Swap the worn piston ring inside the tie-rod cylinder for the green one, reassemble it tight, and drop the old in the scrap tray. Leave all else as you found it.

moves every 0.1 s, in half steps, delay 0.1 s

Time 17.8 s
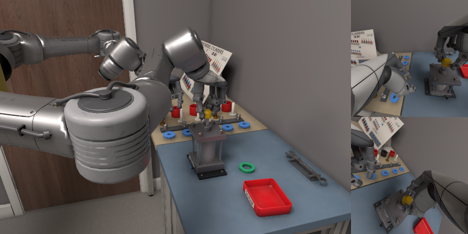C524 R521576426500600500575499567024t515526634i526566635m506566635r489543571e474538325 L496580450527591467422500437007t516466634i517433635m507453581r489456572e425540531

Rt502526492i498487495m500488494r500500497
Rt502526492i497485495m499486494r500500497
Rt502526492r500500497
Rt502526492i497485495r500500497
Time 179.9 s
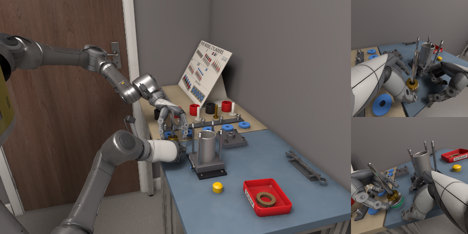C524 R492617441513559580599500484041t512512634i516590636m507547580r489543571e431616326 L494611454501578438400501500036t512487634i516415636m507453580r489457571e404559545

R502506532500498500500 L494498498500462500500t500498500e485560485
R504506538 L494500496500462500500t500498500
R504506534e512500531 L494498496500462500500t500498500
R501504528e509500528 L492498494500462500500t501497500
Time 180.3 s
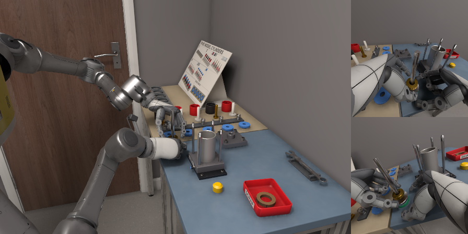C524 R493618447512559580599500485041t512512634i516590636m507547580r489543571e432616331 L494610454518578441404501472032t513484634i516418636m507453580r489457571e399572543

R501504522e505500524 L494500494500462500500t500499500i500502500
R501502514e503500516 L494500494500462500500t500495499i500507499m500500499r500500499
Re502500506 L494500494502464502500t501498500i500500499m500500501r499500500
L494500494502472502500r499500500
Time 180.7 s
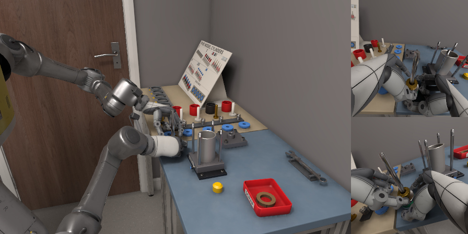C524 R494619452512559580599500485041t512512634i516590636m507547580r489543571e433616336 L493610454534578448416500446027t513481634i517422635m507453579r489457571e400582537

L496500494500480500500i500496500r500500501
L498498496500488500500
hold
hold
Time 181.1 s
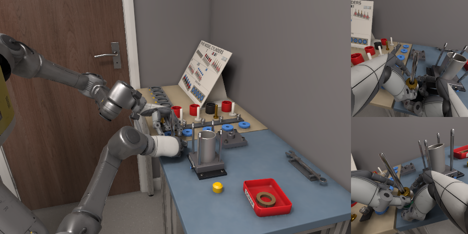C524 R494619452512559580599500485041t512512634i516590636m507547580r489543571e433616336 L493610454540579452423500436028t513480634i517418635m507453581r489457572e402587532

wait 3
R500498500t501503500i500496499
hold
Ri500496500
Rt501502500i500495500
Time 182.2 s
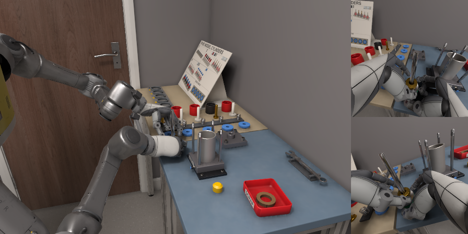C524 R494619452512559580599500485033t513516634i516582635m507547580r489543571e433616336 L493610454540579453423500436028t513480634i517418635m507453581r489457572e402587532

Rt501503500i500496500
Rt501504500i500501500
Rt500503500i500497500
Rt500512499i501487498m500500498r500501498
Rt501521496i502477494m500500496r500500497
Rt501525495i503475493r500500497
Rt502527494i504473492m500500497r500500497
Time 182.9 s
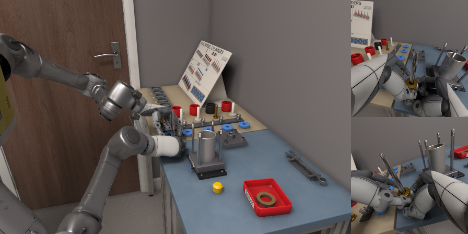C524 R494619452512559580599500485027t513519634i516578635m507547578r489544569e433616336 L493610454539579453423500436028t513480634i517418635m507453581r489457572e402587532

R498500498t502527494m500500497r500500497
Rt502526494m500500497r500500497
R498502498t502526494m500500497r500500497
Rt502526494m500500497r500501497
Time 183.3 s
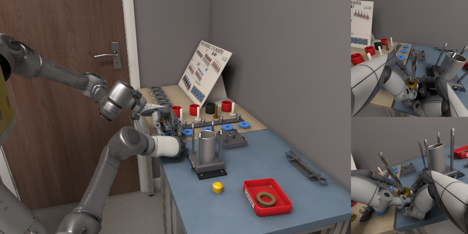C524 R494619452512559580599500485027t513519634i517577635m507547574r489544566e433616336 L493610454540579453423500436028t513480634i517418635m507453581r489457572e402587532

Rt502526494m500500497r500501497
Rt502526494m500500497r500501497
Rt502526494m500500497r500501498
Rt502526494m500501498
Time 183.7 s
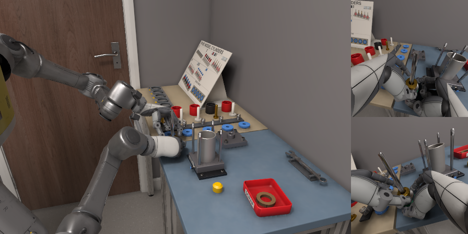C524 R494619452512559580599500485026t514520634i517577635m507547569r489545561e433616336 L493610454540579453423500436028t513480634i517418635m507453581r489457572e402587532

Rt502526494m500501498r500502499 L498498498
Rt502526494 Lt501498500i500501500
Rt502526494 L496500498t501494500i500504500
Rt502526494
Rt502526494 Lt501495500i500504500
Rt502526494 Lt501496500i500504500
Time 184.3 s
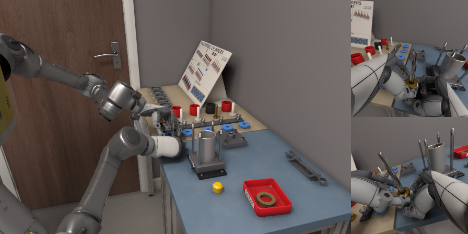C524 R494619452512559580599500485027t514520634i517577635m507548568r489547560e433616336 L493611454540579453423500436023t514476634i517421635m507453581r489457572e402587532

Rt502526494 Lt501496500i500504500
Rt502526494 Lt500499500i499504500
Rt502526494 Lt500501500i500504500
Rt502526494 Li500504500
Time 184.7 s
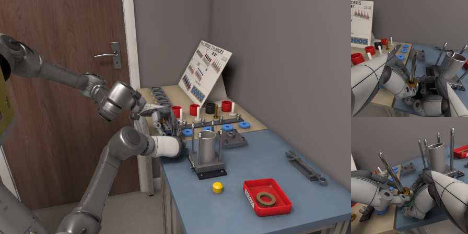C524 R494619452512559580599500485027t514520634i517577635m507548568r489547560e433616336 L493611454539579453423500436018t515473634i517425635m507453581r489457572e402587532

Rt502526494 Li500505500
Rt502526494 Lt500496499i500502499m500500499r500500499
Rt502526494 Lt501490498i501507498m500500497r500500497
Rt502526494 Lt501486497i501511497m500500496
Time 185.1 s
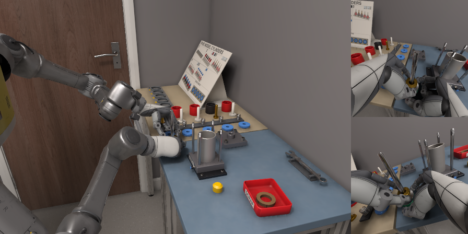C524 R494619452512559580599500485027t514520634i517577635m507548568r489547560e433616336 L493611454540579453423500436018t514475634i516428636m507453581r489457572e402587532

Rt502526494 Lt501487497r500500497
Rt502526494 L500496498500504500500t501487497i502512497m500500497r500500497
Rt503526494 L502496500500518500500t501487497i502512497m500500497r500500497
Rt503526494 L502498502500534500500t501488497m500500497r500500497
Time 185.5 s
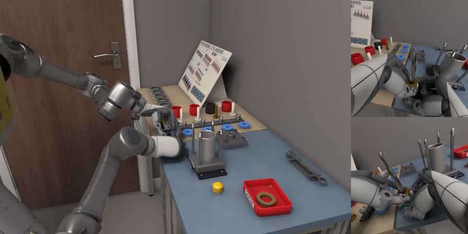C524 R494619452512559580599500485027t514520634i517577635m507548568r489547560e433616336 L493611454539579452422500437016t515473634i516428635m507453577r489457568e402587532

R498502500t503526494 L504498502500550500500t500488497m500500497r500499497e486444547
Rt503526494 L506498502500560500500t500488497m500500497r500499497
Rt503526494i502474493 L506498502500566500500t500488497m500500497r500499497
Rt503526494 L506498500500568500500t500487497m500500497r500499497e522392533
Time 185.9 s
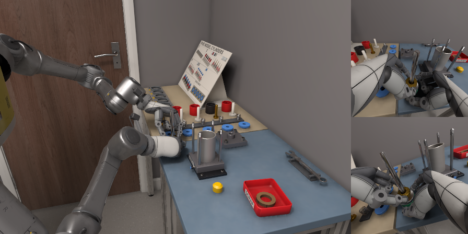C524 R494619452512559580599500485027t514520634i517577635m507548568r489547560e433617336 L493611454521579443406500466016t515473634i517428635m507453573r489456564e400576540

Rt503526494 L506498500498560500500t500487497m500500497
Rt503526494 L504498500498548500500t500488498m500499498r500499498
Rt503526494 L502498498500542500500t500488498m500499498r500498499
Rt503526494 L504498500500538500500t500488498m500498499
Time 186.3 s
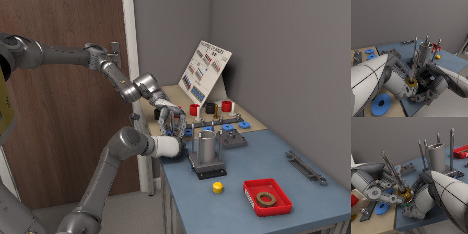C524 R494619452513559580599500485027t514520634i516577635m507548568r489547560e433617336 L494611453494579439400500510016t515472634i517428635m507453569r489455561e406554545

Rt503526494 L504498502502532500500t500488497m500499499e555402469
Rt503526494 L504498500504526500500t500488497
Rt503526494i504474492 L502496496502528500500t500487497e517518485
Rt502526494 L500496496500528502500t500487497
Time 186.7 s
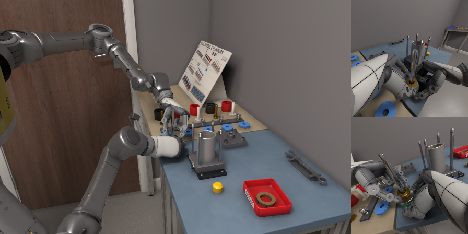C524 R494619452513559580599500485027t514520634i516578635m507548568r489547560e433617336 L494611454480579442406501533017t515473634i517428635m507451568r489453560e415536540

Rt502526494 L500498496500530502500t500487497
Rt502526494 L502498494502540500500t500487497
Rt502526494 L502498492500552500500t500487497
Rt502526494 L502498492500554502500t500487497
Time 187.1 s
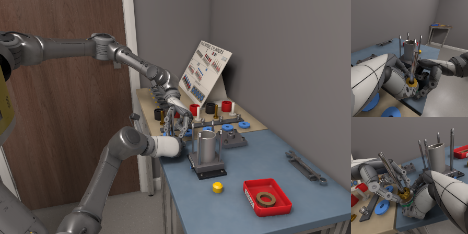C524 R494619452513559580599500484027t514520634i517577635m507548568r489547560e433617336 L494611453467579449416500555017t515473634i517429635m507451568r489453560e418546537

Rt502526494 L500496492500548502500t500489498i501509498
Rt502526494 L498496494500530500500t500496499i500503499e534510460
Rt502526494 L498498498500512500500t500501500i501500500
Rt502526494 L498498500500504502500i501499500
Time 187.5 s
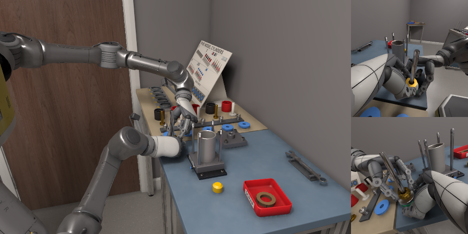C524 R494619452513559580599500485027t514520634i517577635m507548568r489547560e433617336 L494611453452579462438501579017t515473634i516428635m507451568r489453560e426552527

Rt502526494 L496498498500500502500t500501500
Rt502526494 L496500500502476500500i500499500
Rt502526494 L494500506502448500500t500502500i500497500
Rt502526494 L492498508500444500500t499504500i499495500m500501503r500501503
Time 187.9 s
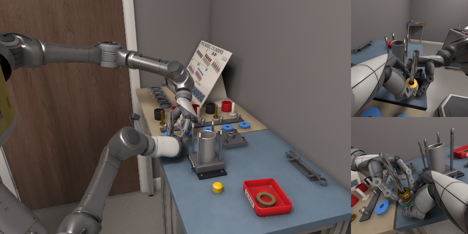C524 R494619452512559580599500485027t514520634i517577635m507548568r489547560e433617336 L495611453454579460434500575020t514476634i517427635m507451568r489453560e425551529

Rt502526494 L492498504498452498500i499495500m500502507r500501505e464462540
Rt502526494 L494500500500456498500t500502500m500502508r500501506e477446527
Rt502526494 L496500500500456498500i500498500m500501508r500501506
Rt502526494 L492500500498462500500t500499500m500499506r500501505e494438508
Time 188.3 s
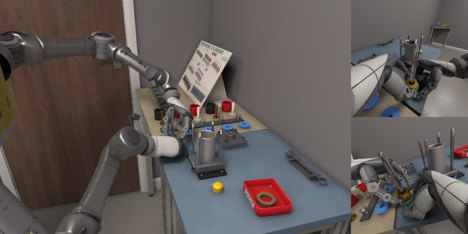C524 R494619452512559580599500485027t514520634i517577635m507548568r489547560e433616336 L494611453472579446411500546025t514479634i516422635m507454574r489454565e417542538

Rt502526494e500498504 L490496499498470500500r500502504e475514519
Rt502526494 L490498497500474500500r500502503e457580528
Rt502526494 L494500500500474498500
Rt502526494 L496500502498474498500
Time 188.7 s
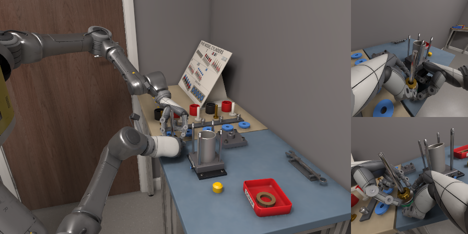C524 R494619452512559580599500485027t514520634i517577635m507548568r489547560e433616336 L494610453485579441403499523026t514478634i516420635m507453580r489456570e412542543

Rt502526494 L496500500498476498500
Rt502526494 L496500498500476500500
Rt502526494 L496500498500476500500
Rt502526494 L496500498500476498500
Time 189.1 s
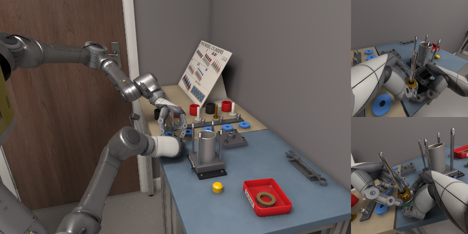C524 R494619452512559580599500485027t514520634i517577635m507548568r489547560e433616336 L494610454497579439400500505026t514478634i516420635m507453580r489457571e405556545

Rt502526494 L494500498500462498500
Rt502526494 L492502496500434500500e480604469
Rt502526494 L490500497500418500500e496610450
Rt502526494 L492498494500422498500e515592437
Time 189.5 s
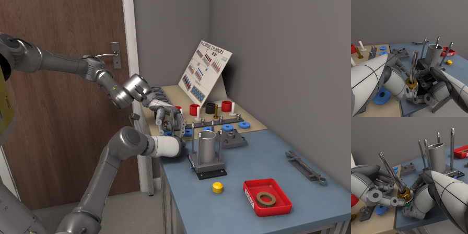C524 R494619452512559580599500485027t514520634i517577635m507548568r489547560e433616336 L493611454516579441404500473026t514478634i516420635m507453580r489457571e400573542

Rt502526494 L494498494500442498500t501496500i500502500
Rt502526494 L496500494500470500500t501494500i500504500
Rt502526494 L498500496502490500500
Rt502526494 L498500498502498500500t501495500i500504500
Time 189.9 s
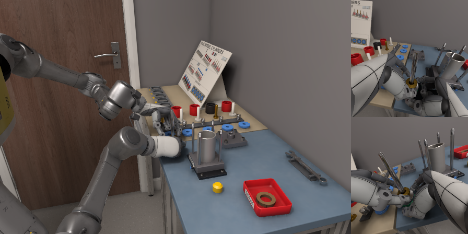C524 R494619452512559580599500485027t514520634i517577635m507548568r489547560e433616336 L493610454540578452423500436022t514475634i516422635m507453580r489457571e402587532

Rt502526494 Lt500501500i500504500
Rt502526494 Lt500501500i500504500
Rt502526494 L502500500500512500500i500504500
Rt502526494 L504500500500540500500t500498500i499500500
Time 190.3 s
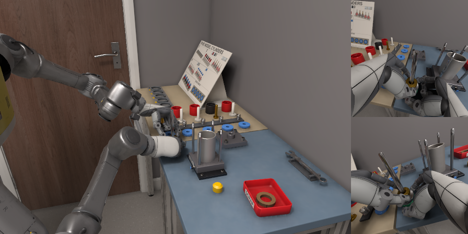C524 R494619452512559580599500485027t514520634i517577635m507548568r489547560e433616336 L493610454540579453424500435019t514474634i517426635m507453580r489457571e402587532

Rt502526494 L506500502502566500500t501493499i501504499r500500499e485424559
Rt502526494 L506498502500584502500t501488498i501509498m500500496r500500497
Rt502526494 L506496504498580500500t501486497i502513497
Rt502526494 L506494504498556498500t501488497r500500497
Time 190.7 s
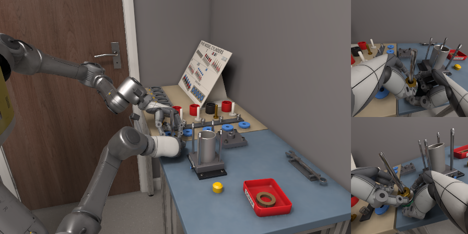C524 R494619452512559580599500485027t514520634i517577635m507548568r489547560e433617336 L493611453516580442404500473017t515473634i517426635m507452579r489457570e401573542

Rt502526494 L504494502498536500500t501487497i502514497m500500497r500500497
Rt502526494 L502494500500530500500t501487497m500500497r500500497
Rt502526494 L502494500500528500500t501486497m500500497r500500497
Rt502526494 L502494498500528500500t501486497m500500497r500499497
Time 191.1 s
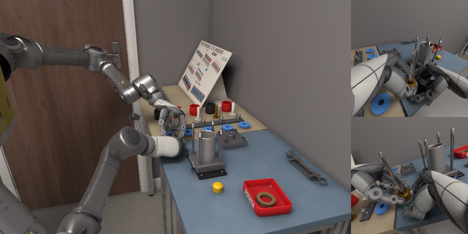C524 R494619452512559580599500485027t514520634i517577635m507548568r489547560e433617336 L494611453496579439400500507016t515473634i517427636m507452574r489457566e405557545

Rt502526494 L502494498500528500500t501486497m500500497r500499497
Rt502526494 L502496500500526500500t501486496m500500497r500499497
Rt502526494 L506496504502528500500t501486496m500500497e539452474
Rt502526494 L506494500504532500500t501486496m500499497r500499498e529506477
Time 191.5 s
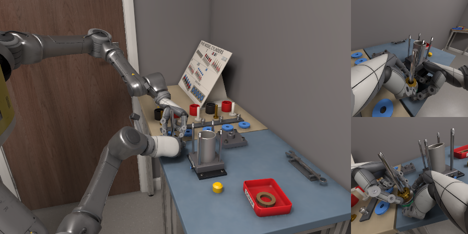C524 R494619452512559580599500485027t514520634i517577635m507548568r489547560e433617336 L494611453484578440404500527016t515473634i517428636m507452570r489456563e413539542

Rt502526494 L500494494502538500500t501485497i501511497
Rt502526494 L500494494500540500500t501485497r500498499
Rt502526494 L502494496500538502500t501485497
Rt502526494 L504496494502544502500t501485497
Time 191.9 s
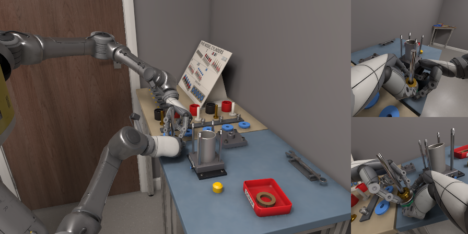C524 R494619452512559580599500485027t514520634i517577635m507548568r489547560e433616336 L494611453470579447414501551017t515473634i516428635m507451568r489455561e417545538

Rt502526494 L504496492502556500500t501485497i502512497
Rt502526494 L502494494500550500500t501485496e553524439
Rt502526494 L500494496500526502500t501485496
Rt502526494 Lt501485496
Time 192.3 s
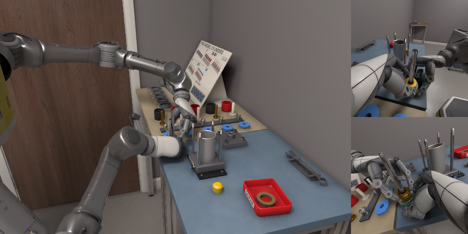C524 R494619452512559580599500484027t514520634i517577635m507548568r489547560e433616336 L494611453453579461436501577017t515473635i517428636m507451568r489454560e426552528

Rt502526494 L498494500500502500500t501486496
Rt502526494 Lt501486496
Rt502526494 Lt501486497
Rt502526494 Lt501493499i501506499
